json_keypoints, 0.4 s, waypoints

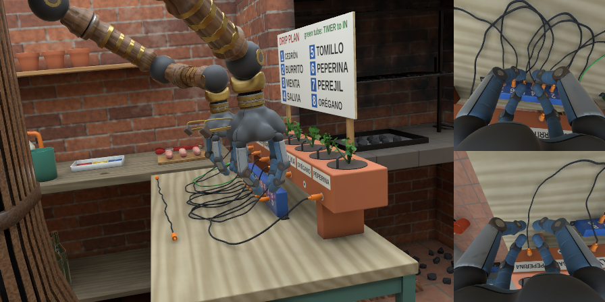R 620 -399 167, 8 -1 -100, 77 63 6, 26, tips 0 -23 179, 23 0 179, 0 23 179, -23 0 179. L 600 -40 125, 7 1 -100, -82 57 -5, 26, tips 0 22 179, 23 0 179, 0 -24 179, -24 0 179. Base. Camera 402 -1271 434, 15 97 -20, 98 -17 -9
{"right": {"points": [610.2, -397.8, 286.2, 602.2, -413.1, 165.2, 637.7, -384.0, 168.0], "thumb": [0.0, -22.7, 179.2], "index": [22.8, 0.1, 179.1], "middle": [-0.1, 22.8, 179.1], "ring": [-23.2, 0.2, 179.1]}, "left": {"points": [592.1, -40.7, 244.8, 581.5, -26.4, 123.9, 619.5, -52.6, 126.3], "thumb": [0.0, 22.2, 178.9], "index": [22.7, -0.3, 178.9], "middle": [-0.3, -23.6, 178.8], "ring": [-23.6, -0.4, 179.3]}, "base": [0.0, 0.0, 0.000]}

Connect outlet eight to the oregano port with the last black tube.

{"right": {"points": [540.2, -320.7, 270.6, 522.2, -328.6, 150.0, 566.9, -319.1, 151.4], "thumb": [0.0, -22.2, 179.0], "index": [22.9, -0.1, 179.3], "middle": [0.0, 23.2, 179.3], "ring": [-22.9, 0.3, 179.1]}, "left": {"points": [520.3, 79.4, 243.9, 501.0, 84.7, 123.5, 546.0, 80.2, 124.6], "thumb": [0.0, 22.3, 178.9], "index": [23.2, -0.1, 179.1], "middle": [-0.2, -22.9, 178.7], "ring": [-23.4, -0.3, 179.3]}, "base": [0.2, 0.1, 0.000]}
